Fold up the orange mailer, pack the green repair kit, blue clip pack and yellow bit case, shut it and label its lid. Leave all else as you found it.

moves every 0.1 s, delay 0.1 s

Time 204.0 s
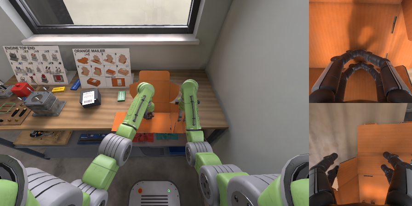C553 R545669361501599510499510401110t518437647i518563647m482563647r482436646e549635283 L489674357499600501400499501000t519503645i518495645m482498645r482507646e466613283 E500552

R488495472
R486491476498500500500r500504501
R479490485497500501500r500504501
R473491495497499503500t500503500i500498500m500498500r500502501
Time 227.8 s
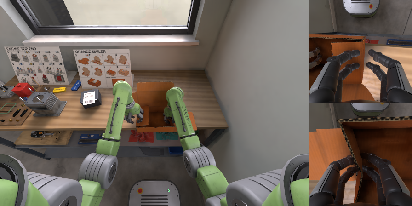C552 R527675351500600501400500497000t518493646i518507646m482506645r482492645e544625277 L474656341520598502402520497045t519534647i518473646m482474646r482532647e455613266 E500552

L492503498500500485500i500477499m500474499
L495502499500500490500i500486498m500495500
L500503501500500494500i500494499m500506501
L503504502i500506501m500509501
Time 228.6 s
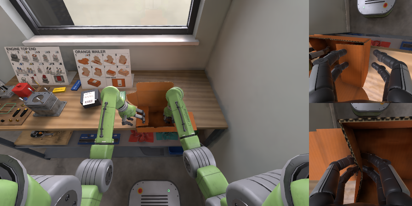C552 R527675351500600501400500497000t518493646i518507646m482506645r482492645e544624277 L475658340536593502407536497062t519538646i518460646m482462646r482538647e453615263 E500552

Re500504498 L505504502e501505501
L505505502
L505505502m500500501
L505504502m500499501
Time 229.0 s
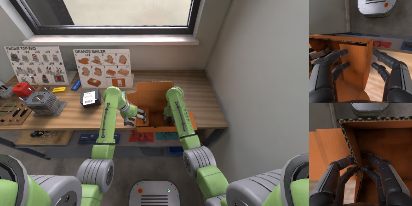C552 R527675351500600501400500497000t518493646i518507646m482506645r482492645e544624277 L477659340536593503407536497060t519538646i518462646m482464646r482538647e453616264 E500552

L504504502
L503504502m500499500
L503503502m500499500
Lm500498500
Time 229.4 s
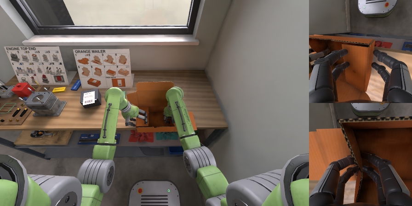C552 R527675351500600501400500497000t518493646i518507646m482506645r482492645e544624277 L478660340536593503407536497060t519538646i518462646m482463647r482538647e454617263 E500552

hold
hold
L500505501499501502500
L500508500498501504500t500497500i500503500m500503500r500497500
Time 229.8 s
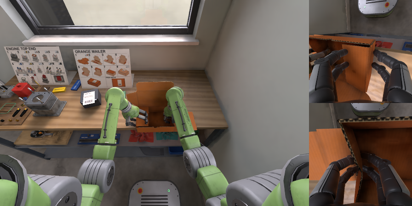C552 R527675351500600501400500497000t518493646i518507646m482506645r482492645e544624277 L479660340535594502406535498060t519538646i518461646m482462647r482538647e454617264 E500552

L499509500498500506500t500495500i500505500m500505500r500495500
L499509500499500508500i500500501m500501500r500495500
L499510501500500509500t500495500i500499500m500499500r500495500
L499510502500500510500t500495500m500499500r500495500
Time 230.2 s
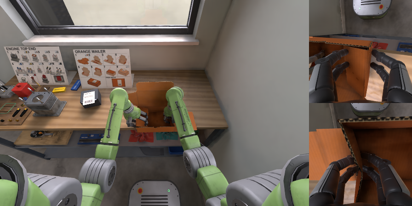C552 R527675351500600501400500497000t518493646i518507646m482506645r482492645e544624277 L478664339525597500403525497054t519533646i518462647m482463647r482533647e455617264 E500552

L499508502499500511500t500495500r500495500
L499507502499500511500t500495500r500495500
L499508502500500510500t500495500r500495500
L498508502500500509500t500495500r500495500
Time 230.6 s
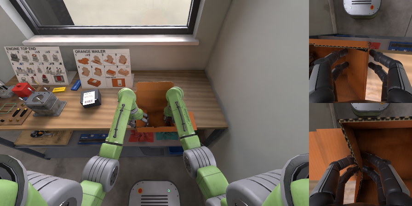C552 R527675351500600501400500497000t518493646i518507646m482506645r482492645e544624277 L477667339510599500401510497048t519526646i518462646m482462647r482527647e457618265 E500552

L498506502500500508500t500495500r500495500
L498505501500500507500t500495500r500495500
L497506501t500495500r500495500
L497507501499500502500t500501500r500495500
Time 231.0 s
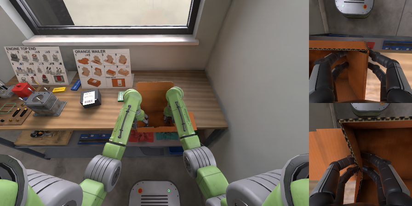C552 R527675351500600501400500497000t518493646i518507646m482506645r482492645e544624277 L476669339501600500400501497043t519520646i518461646m482462647r482521647e458618266 E500552

L497506502r500495500
L496504502r500495500
L496504502r500495500
L496504502r500495500
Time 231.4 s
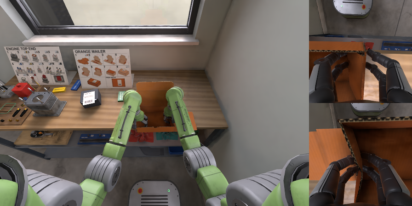C552 R527675351500600501400500497000t518493646i518507646m482506645r482492645e544624277 L475670339500600499400500497045t519523646i518461646m482461647r482516647e458619266 E500552

L496503502r500495500
L496502502500500500500r500495500
L497501502500500498500r500495500
L497501502500500496500i500501500m500501500r500495500
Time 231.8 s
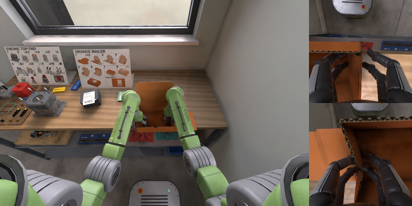C552 R527675351500600501400500497000t518493646i518507646m482506645r482492645e544624277 L473671339501600499400501497046t519523646i518460646m482461647r482511647e458619265 E500552

L497501502500500493500i500501500m500501500r500494500
L496501501500500490500t500493498i500511499m500511498r500490495
L497501501500500488500t500479492i500533492m500533492r500473483
L498501502500500488500t500469484i500549480m500549480r500460467
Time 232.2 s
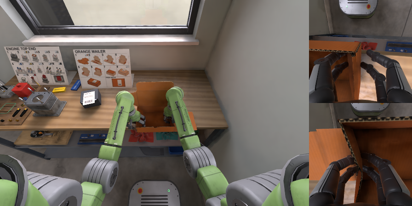C552 R527675351500600501400500497000t518493646i518507646m482506645r482492645e544624277 L472671339513599500401513497038t519518645i518464646m482464646r482506646e456620264 E500552

L499501502500500489500t500474484i500544478m500544478r500460465
L499500502500500491500t500487492i500536481m500536481r500462468
L501499502500501494500t500492495i500533482m500533482r500464471
L502499502t500493496r500465472
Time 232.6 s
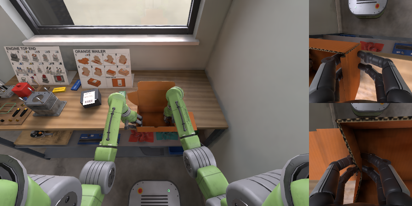C552 R527675351500600501400500497000t518493646i518507646m482506645r482492645e545624277 L472671339526596501404526496002t519499636i518481643m482481643r482500641e454620263 E500552

Lr500465473
Lt500493496
R500515498
R504508499
R508502500
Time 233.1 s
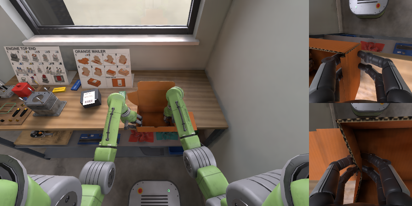C552 R527674351500600501400500497000t518493646i518507646m482506645r482492645e545624276 L472671339527596501404527496002t519499637i518481643m482481644r482501641e454620262 E500552

R512500500
R513500499t501508497i500489495m500490496r500511496 Lt500493496r500465472
R509500498t500502499i500496499m500496499r500504499
R504499498t500499500i500500499m500500499r500499500 Lm500533481
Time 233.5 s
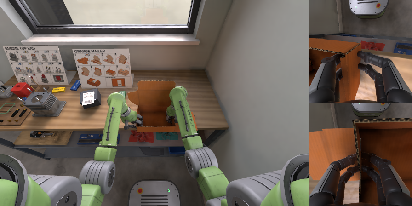C553 R531674349500600500400500497000t517493646i518507646m482507646r482492646e546623274 L472671338527596500404527496002t519499637i518481643m482481644r482500641e454620261 E500552

R501498498t500498500i500501500m500501500r500499500
R500493499i500502499m500501499r500498499 Lt500494497
R500475499503500500500t500498500i500502500m500502500r500498500 Lr500465473
R499456498506500500500t500494500i500506500m500506500r500494500e500490494
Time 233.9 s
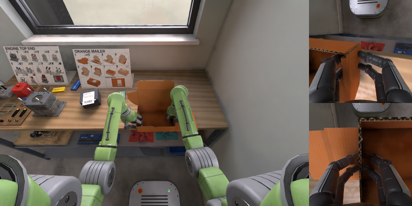C553 R532671349500600500400500497002t517491646i518509646m482508646r482490646e546623275 L472671338527596500404527497002t519499637i518481643m482481644r482500641e454620261 E500552

R495449497507501502500t501491500i500509501m500509501r500491501e499489496 L500499498
R489454497506501504500t501503500i500498500m500499501r500501501 L499499497t500491495i500530483
R473471499503500508500t501505500m500497501 L498500497
R457486501501499513500i500495500r500505500 L498500497
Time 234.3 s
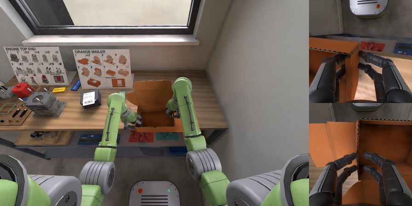C553 R528653349496599510400496498010t518487647i518513647m482513647r482485647e546619272 L472672338527596500404527497002t519501638i518482643m482481644r482499642e453620261 E500552

R449494503500498517500t500505500i500495500m500495500r500501500 L499500498500501499500
R448496504500498519500t500505500i500495500m500495500 L499500498
R449498505500499521500t500505500i500495500m500494500
R449500507499500523500t500502499i500497499m500496499r500505499 L500499498t500492495
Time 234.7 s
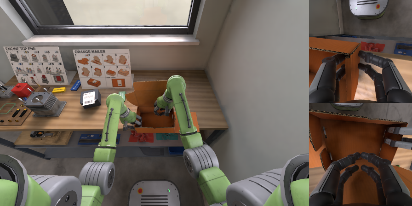C553 R506650351471595510404472496000t518494647i518508647m482507647r482487647e543617274 L471672337528596500404528498002t519501638i518482643m482480644r482499642e453620260 E500552

R450502508499500526500t500507497i500490496m500491496r500512496
R451503509499501528500t500506497i500491496
R452505510499502529500t500504498i500494497m500497498r500505498
R455505509499502528500i500495498
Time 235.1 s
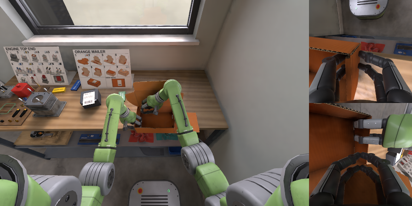C553 R483651354439579507421439498000t518495647i518507647m482504646r482492646e542620277 L471672337528596500404528498002t518501638i518482643m482480644r482499642e453620260 E500552

R472503505500501518500 Lt500492496
R491500501501501508500
R499499499t500503499
Ri500495498
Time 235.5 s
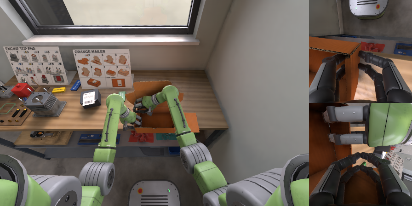C553 R473652356424564507436423500000t518494646i518507647m482505646r482492646e542624278 L471672336528596499404528498002t518501638i518482643m482480644r482499642e453620260 E500552

hold
hold
Rt500503498 Lr500467473
L501499500
Ri500496498
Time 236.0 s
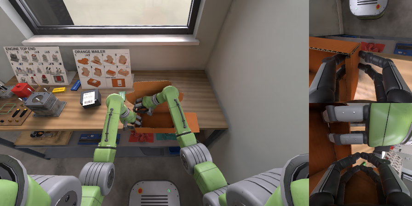C553 R473652356423564508436423499000t518494647i518507647m482505646r482492646e542624278 L471672337528596499404528498002t518501638i518482643m482480644r482499642e453620260 E500552

Lm500533480
hold
hold
L501499499501499504500e502503501
L503499499500498508500
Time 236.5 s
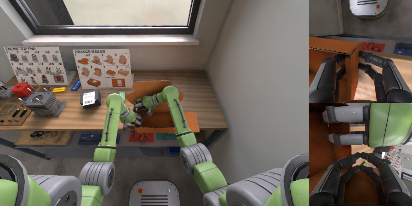C553 R473652356423564508436423499000t518494646i518507646m482505646r482492646e542624278 L471672337527596500404527498002t518501638i518482643m482481643r482499642e454621260 E500552

L503499499500497509500
Rt500502499r500503499 L503498499500497508500
L502499499500498505500
hold
